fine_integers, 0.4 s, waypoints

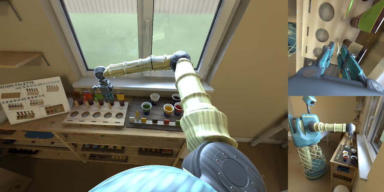R 776 -202 146, 0 0 -100, 77 -63 0, 22. Base. Head -37 42. Camera 117 -51 736, 60 -44 -67, -60 -80 0
77612,-20212,14553,28376,13445,-30,2173,0,0,0,-6392,7325

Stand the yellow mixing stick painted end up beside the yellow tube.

77549,-20201,15893,28367,13439,-66,2200,-5,3,-1,-6388,7325
